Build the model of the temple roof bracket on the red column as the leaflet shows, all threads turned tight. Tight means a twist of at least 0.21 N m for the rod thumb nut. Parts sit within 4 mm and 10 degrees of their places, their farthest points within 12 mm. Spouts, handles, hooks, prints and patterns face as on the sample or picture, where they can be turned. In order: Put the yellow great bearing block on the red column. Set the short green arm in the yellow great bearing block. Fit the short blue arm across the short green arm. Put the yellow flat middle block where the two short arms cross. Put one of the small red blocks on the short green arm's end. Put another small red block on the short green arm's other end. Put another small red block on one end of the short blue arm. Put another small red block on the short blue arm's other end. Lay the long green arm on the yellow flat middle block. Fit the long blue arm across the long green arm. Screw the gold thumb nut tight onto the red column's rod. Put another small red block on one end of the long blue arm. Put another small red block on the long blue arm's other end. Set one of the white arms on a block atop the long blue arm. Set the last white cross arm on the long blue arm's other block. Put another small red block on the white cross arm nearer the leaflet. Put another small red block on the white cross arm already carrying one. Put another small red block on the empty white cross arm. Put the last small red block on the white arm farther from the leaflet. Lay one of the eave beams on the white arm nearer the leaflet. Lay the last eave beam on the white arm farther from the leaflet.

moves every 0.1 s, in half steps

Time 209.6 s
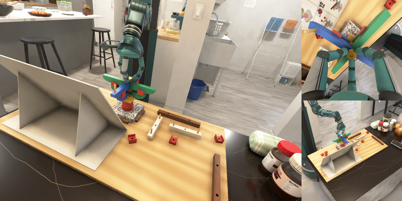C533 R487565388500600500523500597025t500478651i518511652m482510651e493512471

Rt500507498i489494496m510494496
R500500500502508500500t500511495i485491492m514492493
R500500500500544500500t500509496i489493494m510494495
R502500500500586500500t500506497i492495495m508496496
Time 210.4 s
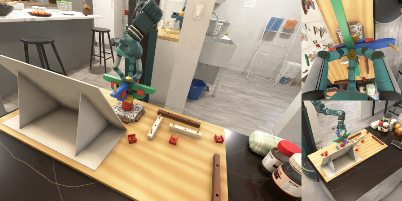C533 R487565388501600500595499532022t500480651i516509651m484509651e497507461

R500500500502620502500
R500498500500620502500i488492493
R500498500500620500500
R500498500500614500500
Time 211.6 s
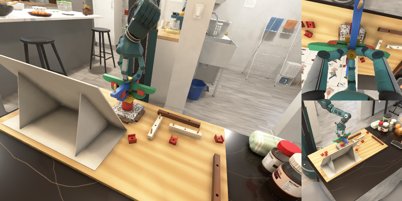C533 R487565388500600501575500434025t500479651i518510651m482510651e497488439

R500500500500414500500
R500500500498388498500m501500500
R500500502498382500500i499500500
R500500502498380500500
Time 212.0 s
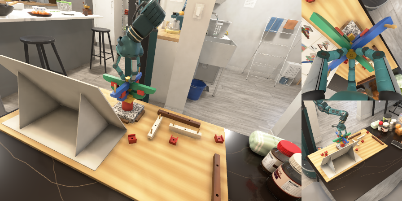C533 R487565388501600501600499505025t500478651i518510651m482510651e498501452

R500500500498380500500
R500500500500380500500
R498500502500382500500t500502500
R498500502498384498500
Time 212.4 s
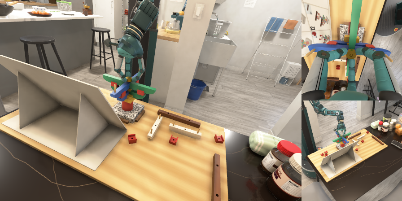C533 R487565388500600501563499577025t500478652i518510651m483510651e496509466

R498500500498388498500t500502499
R500500500498422500500
R500500498498464500500
hold
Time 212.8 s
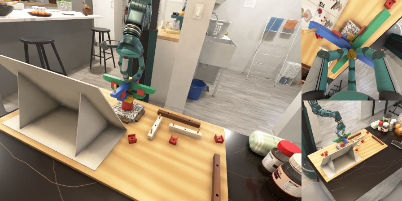C533 R487565388501600500523500597025t500479651i518510651m482510651e493512471

hold
R498502500t500498501i501501501m499501501
R498502502500500502500t500501500i497498499m503498499
R498502502t500503499i494497498m506497498
R500500500502508502500
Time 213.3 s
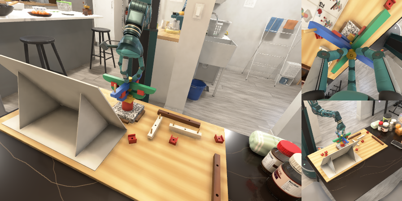C533 R487565388500600500523500597024t500479651i517510651m483510651e493512472

R500500500502544500500t500504498i494497497m507496497
R500500500500584500500t500506498i492496497m509495496
R500500500500610500500i492496496
R500500500500618502500t500507497i492495496m510494495
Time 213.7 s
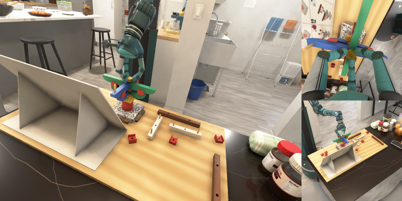C533 R487565389501600501566499575022t500480651i516509651m483510651e495510467

R500500500500620502500t500509496i490494495m511493494
R498500500500620502500t500510496i489493494m513492493
R498500500500620502500
R498500500500620502500
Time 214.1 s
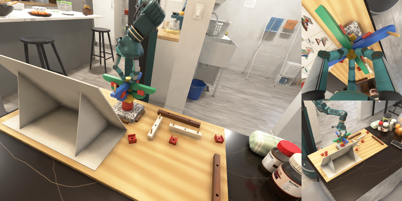C533 R487565388500600500600500501021t500480651i516509651m483510651e498502454

R498500500500620500500
R498498500500614500500
R496498503502576500500
R496498503502534500500
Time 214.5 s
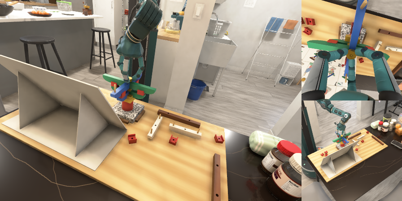C533 R487565388500600500575501434021t500480651i516509651m483510651e497488440

hold
hold
Rt500507497i491494496m510493495
Rt500503499i496498498m504497498
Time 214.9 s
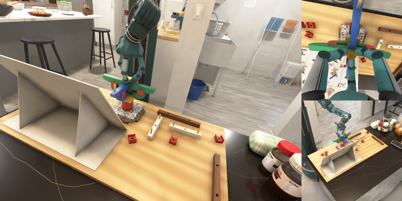C533 R487565388500600501572501431022t500480651i516509651m483510651e497487439

R498500502500494500500t500499500i501500500m499500500
R500500502500458498500
R500500502500412498500
R500502502500386498500
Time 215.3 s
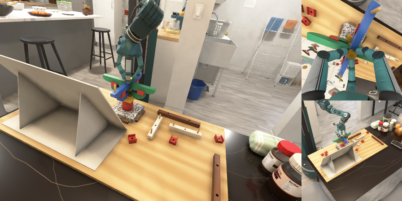C533 R487565388500600501593500464025t500479651i518510651m482511651e498493444

R500500502498380500500
R500500500498380500500
R500502500500378500500
R500500500500380498500m502499499
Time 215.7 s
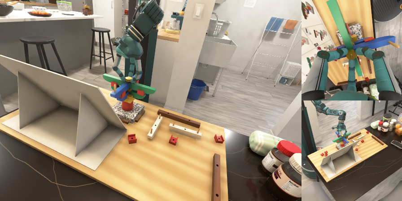C533 R487565388500600502589499545025t500479651i517510651m481511651e498506460

R500500500498380498500m502499499
R500500502498382498500
R498500500498388498500m502499499
R500500498498422498500m502499499
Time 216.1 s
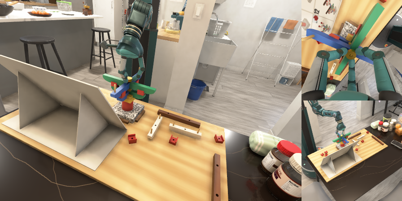C533 R487565388500600501530499595025t500478651i517510651m482510651e494512470

R500500498498464500500t500502499
hold
Rt500502499
hold
hold
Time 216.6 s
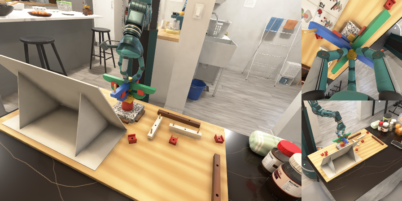C533 R487565388500600500523500597025t500479651i518510651m482510651e493512471

hold
R498500502t500502500
hold
Ri498499499
Rm503499500
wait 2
R500500502t500507498i492496497m508495496
Rt500511495i487492493m514492492
Rt500511495
R500500502502516500500i488493494
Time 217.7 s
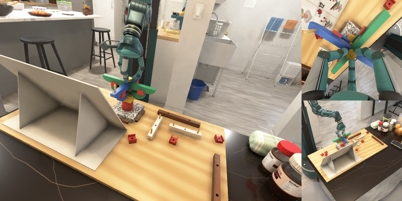C533 R487565388500600500523500597022t500480651i516509650m483510651e493512471

R501500504502556500500
R501500504500594500500
R500500502500614500500
R500500502500620502500
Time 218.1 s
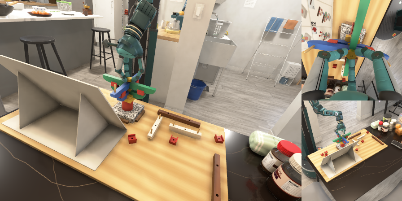C533 R487565388501600501570499571022t500480651i515509650m483510651e495510467

R500500502500622502500
R500500502500620502500
R500500502502620500500
R500498500502620500500
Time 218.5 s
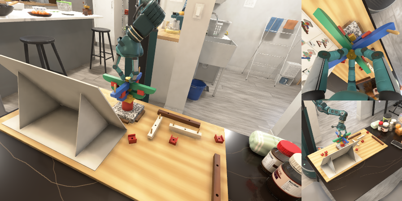C533 R487565388501600500600499495022t500480651i515509650m483510651e498501453

R500498500502620502500
R498498502502604502500
R498498502500562502500
R498498502500524500500
